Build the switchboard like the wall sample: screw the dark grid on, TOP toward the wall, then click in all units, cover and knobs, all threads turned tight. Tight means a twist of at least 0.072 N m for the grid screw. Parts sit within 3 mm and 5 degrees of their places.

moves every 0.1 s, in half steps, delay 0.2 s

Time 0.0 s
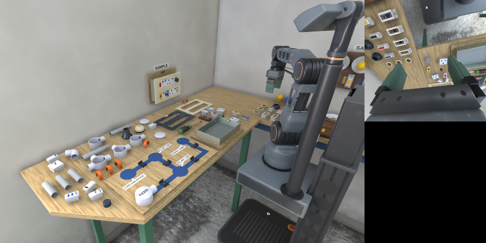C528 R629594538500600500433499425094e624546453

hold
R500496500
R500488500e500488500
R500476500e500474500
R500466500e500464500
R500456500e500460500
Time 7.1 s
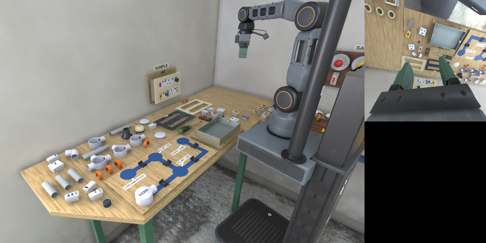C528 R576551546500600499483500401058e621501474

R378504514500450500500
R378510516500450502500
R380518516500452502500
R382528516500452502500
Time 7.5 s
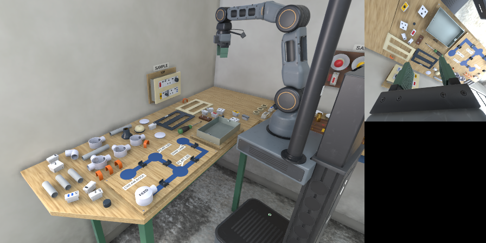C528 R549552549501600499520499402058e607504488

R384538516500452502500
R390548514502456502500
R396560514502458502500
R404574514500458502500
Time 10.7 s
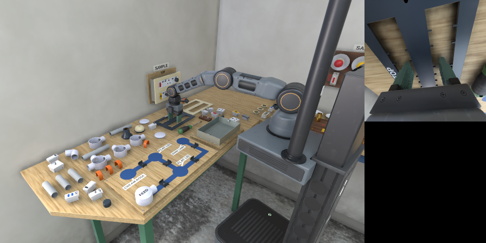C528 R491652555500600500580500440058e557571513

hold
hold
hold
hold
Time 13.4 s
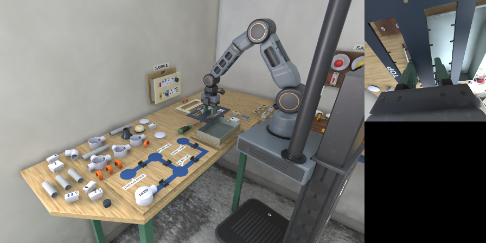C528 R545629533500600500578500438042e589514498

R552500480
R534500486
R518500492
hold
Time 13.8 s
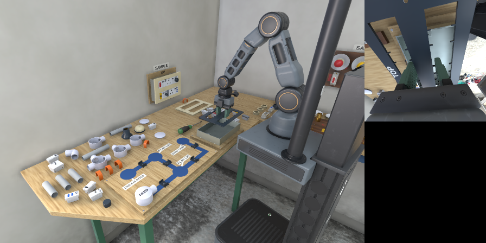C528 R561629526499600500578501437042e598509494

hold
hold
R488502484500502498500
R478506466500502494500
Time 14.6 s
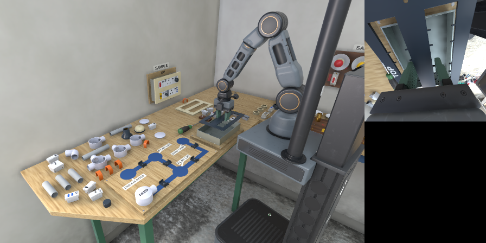C528 R559631517504600500577497436042e594509491

R492522488
R498514496500500500500
R500510500
R500508502
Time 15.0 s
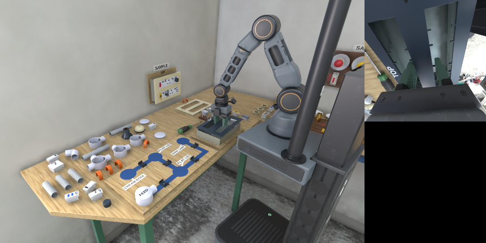C528 R557636514505600499577496436042e589512492

R494504500
R490502500
R494504500500500502500
R498506500500500506500
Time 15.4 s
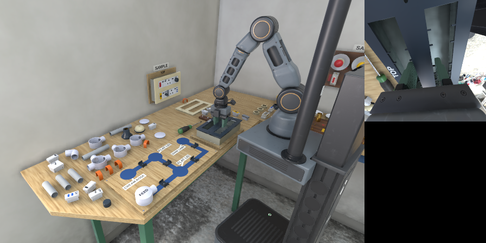C528 R556638514505600500577496437042e587513493

R500508500502500508500
R500506500502500506500
R500504500
R500502500500500502500
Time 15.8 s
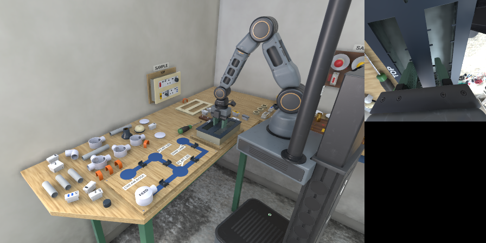C528 R556639514501600500577500437042e587513493

hold
hold
R500502500
R500504500500500500514
R500504500
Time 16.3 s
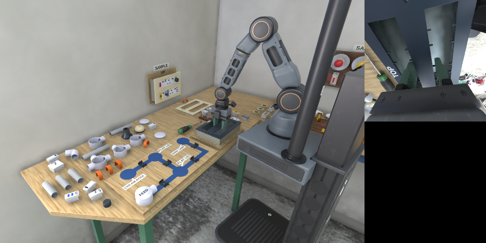C528 R556639514500600501577500437042e587513493

hold
hold
R502502500500500500500
R502500500
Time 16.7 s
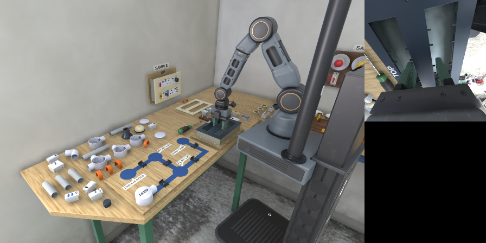C528 R556640514500600500577500437050e587513494

hold
hold
hold
R500482502
R496468510500498500469
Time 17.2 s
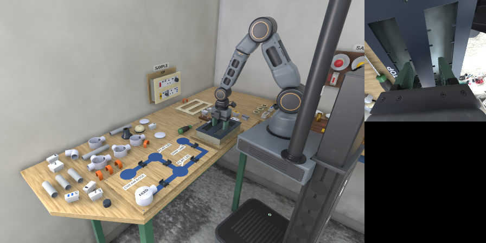C528 R556640514500600500577500437056e587513494

R486472536500490500500
R474484564500476500500
R464494590500458500500
R460498604500442500500
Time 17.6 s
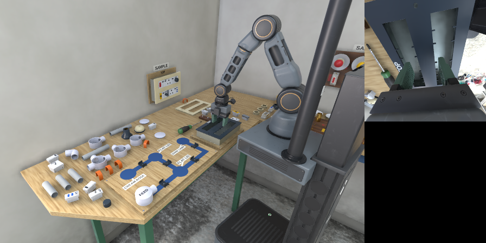C528 R554635517500600500580500439053e590512493

R458500608500434500500
R456500608502430500500
R456500610502432500500
R458502606502440500500
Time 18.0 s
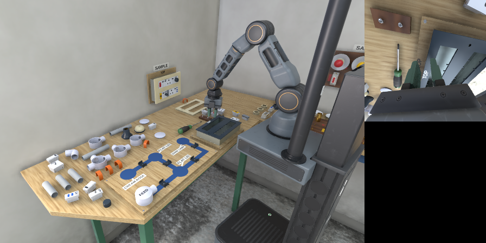C528 R545634542500600500598500482025e585521506

R466518584500460500500
R476534556500478500500
R488540528
R496536508
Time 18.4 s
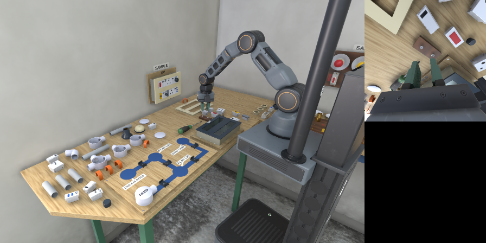C528 R537637562500600499598500520025e580532517

R500520498
R500506498
hold
hold
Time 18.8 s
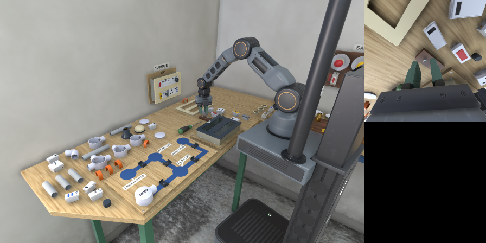C528 R536643564500600500597500522025e579536519

R500508500
R500516498
R500522498
R498522500
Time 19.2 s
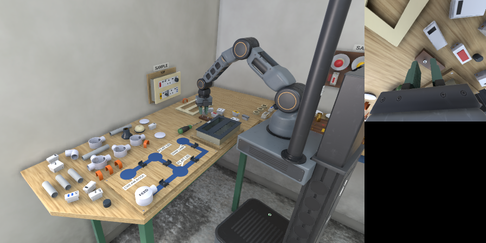C528 R536645564500600500597500522025e578537519

R498516502
R500510500
R500504500
hold
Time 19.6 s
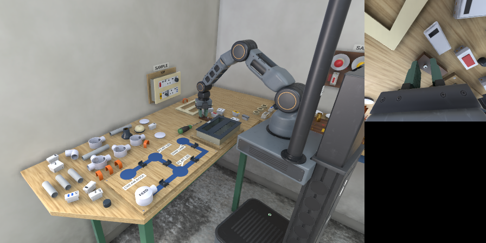C528 R536649564500600500597500522025e577539520

R500500500500500500475
hold
hold
hold
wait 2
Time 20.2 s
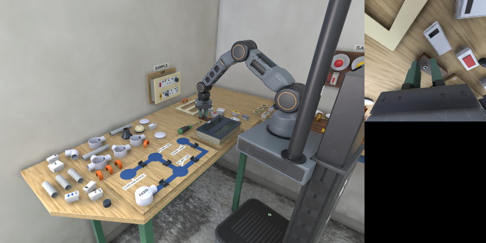C528 R536649564500600500597500522023e577539520

R500502500
hold
hold
hold
R500482500
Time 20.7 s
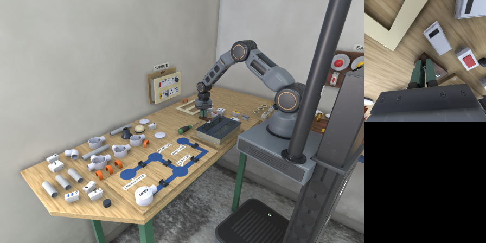C528 R536649564500600500597500522008e577539520

R502462498
R502440488
R502432470500498500500
R502442432500488500500
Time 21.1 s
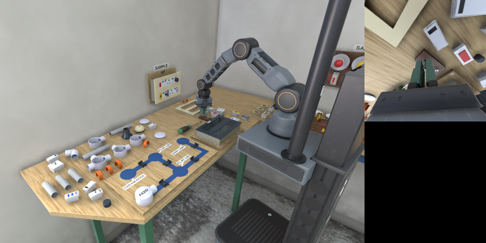C528 R536641563500600500597500522008e579534517

R504464398500478500500
R506484380500468500500
R506496376500460500500
R506500376500456498500
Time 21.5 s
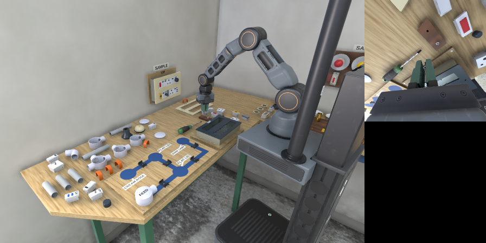C528 R537632543499600501593500537008e582521505

R506500376498456498500
R506502376498456500500
R506502378498458500500
R506502394498466500500
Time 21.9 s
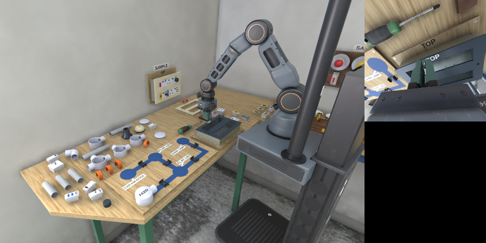C528 R538632519500600501578500562008e583516495

R504502414498476500500
R502506438500486500500
R502510460500492500500
R500508480
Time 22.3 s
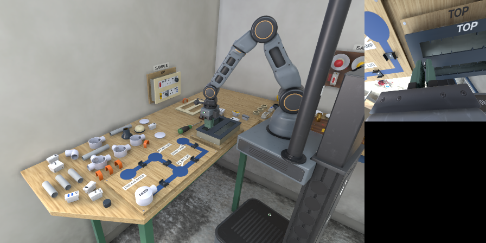C528 R539632498500600500562500578008e584512484

hold
hold
hold
R500502502
R500504502
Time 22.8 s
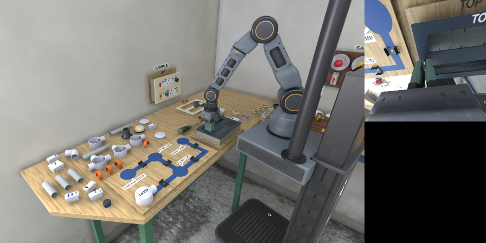C528 R539634494500600500560500580008e584512482

R500506502
R498506502
R498506500
R500508500
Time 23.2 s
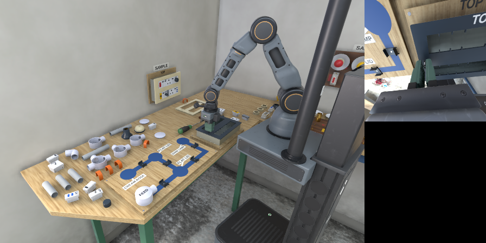C528 R539635494500600500560500580008e583513482

R502512500
R500512500
R500510500
R500510500
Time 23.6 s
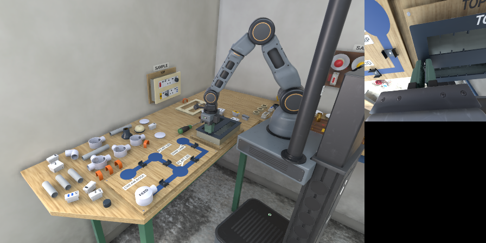C528 R539637494500600500560500580008e581514482

R500508500
R500500500
hold
hold
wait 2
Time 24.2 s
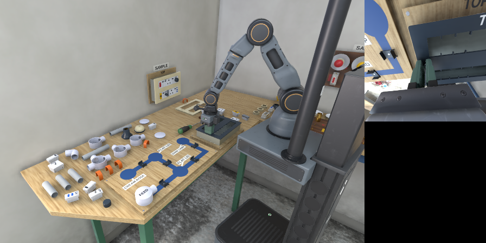C528 R539638494500600500560500580008e580515483

hold
R498498500
R498496500
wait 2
R498498500
R500502500500508500500
R500504502500544500500
R500502500500582500500
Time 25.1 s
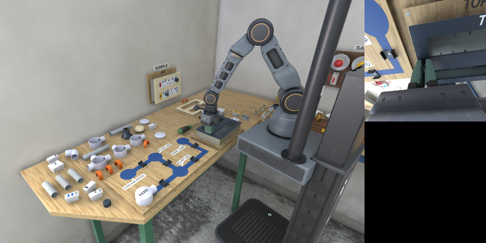C528 R539638494500600500562500578008e580515483

R500502500500600500500
R498502500500602502500
R498502500500602502500
R498502500498602500500
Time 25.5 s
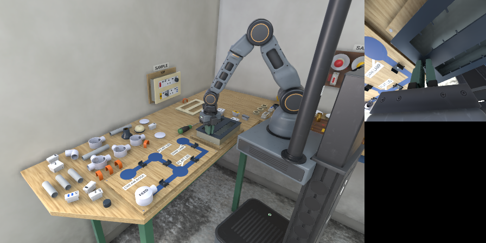C528 R539638494500600500598500520008e580515483

R500502500498604500500
R500502500500604502500
R500502500500602500500
R500502500500602500500
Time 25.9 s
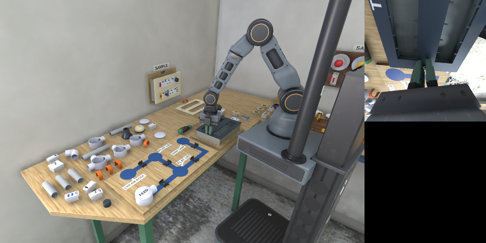C528 R539638494500600500583500444008e580515483

R500502500500604500500
R500502500500604500500
R500502500500602500500
R500502500500602500500
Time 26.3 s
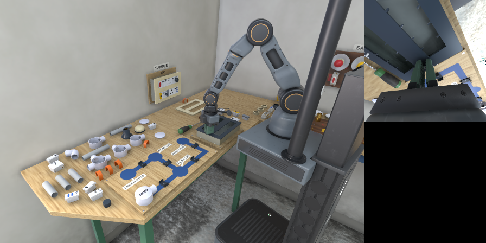C528 R539638494500600500528500404008e580515483

R500502500500604502500
R500502500500604502500
R500502500500602500500
R500502500498602500500
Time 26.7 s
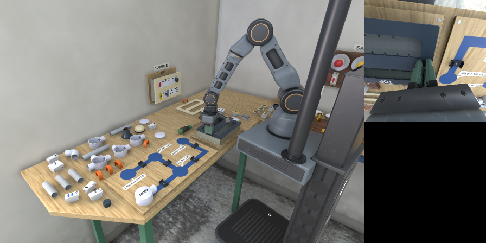C528 R539638494500600500452500412008e580515483

R500502500500604500500
R500502500500604500500
R500502500500602500500
R498502500500602500500
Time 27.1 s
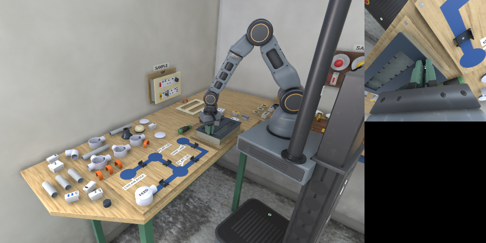C528 R539638494500600500402500482008e580515483

R498500500500602502500
R498500500500604502500
R498500500500604502500
R498500500500602502500
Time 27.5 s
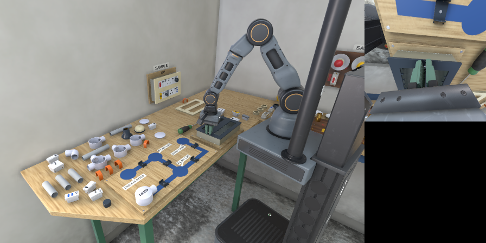C528 R539638494500600500413500549008e580515483

R498500500500602502500
R498500500500598502510
R498500500500568502508
R498500500500534500500
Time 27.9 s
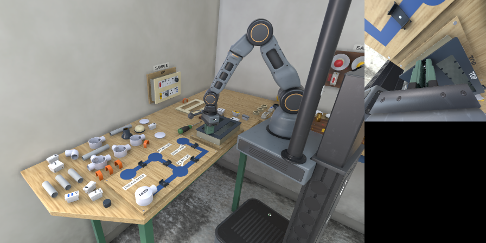C528 R539638494500600500481500598008e580515483

R500500500500512500500
hold
hold
hold
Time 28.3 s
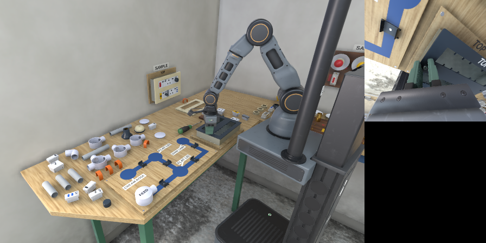C528 R539638494500600500496500600016e580515483

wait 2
R500500500500456500500
R500500500500412500500
R500500500500396500500
R500502502500396500500
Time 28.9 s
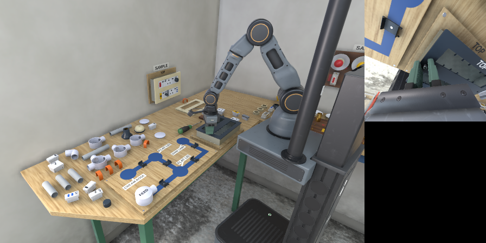C528 R539638494500600500473500596016e580515483

R500502502500396500500
R500500500500396500500
R500498500500396500500
R500500500500394500500
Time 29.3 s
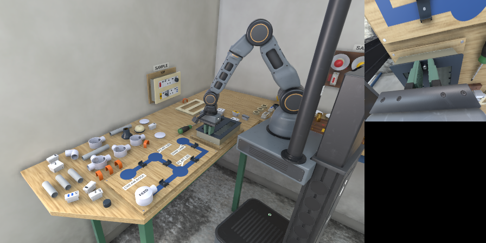C528 R539639494500600500418500557016e580515483

R500500500502394500500
R500500500502396500500
R500500500500396498500
R500500500500396498500
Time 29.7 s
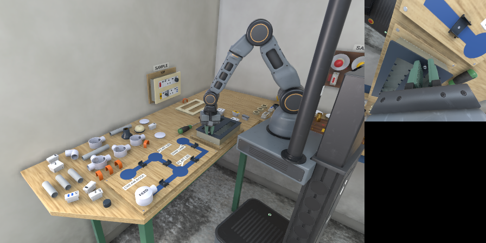C528 R539638494500600500405500470016e580515483

R500500500500396500500
R500500500500396500500
R500500500500396500500
R500500500500394500500
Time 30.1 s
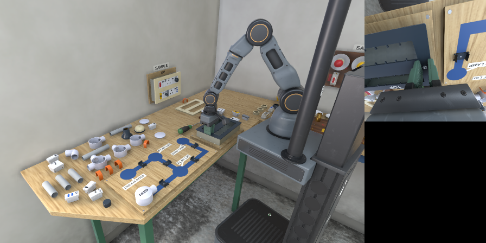C528 R539638494500600500455500411016e580515483

R500500500500394500500
R500500500500396500500
R500500500502396500500
R500500500502396500500
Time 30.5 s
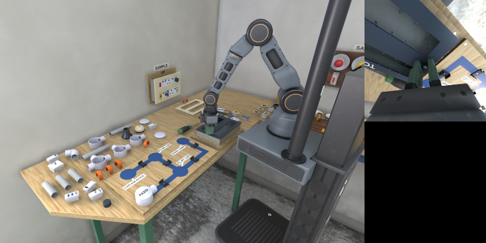C528 R539639494500600500533500406016e580515483

R500500500500396500500
R500500502500396500500
R500500502500396500500
R502500500500396500500
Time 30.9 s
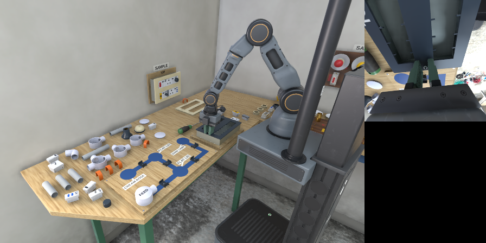C528 R539639494500600500591500458016e580515483

R500500500500394500500
R500500500502394500500
R500500500502396500500
R500500500500402500484
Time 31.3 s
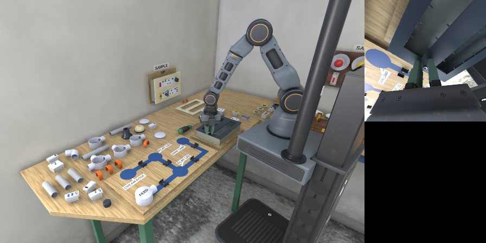C528 R539639494500600500593500536016e580515483

R500500500500432500500
R500500500500466500500
R500500500500488500500
hold
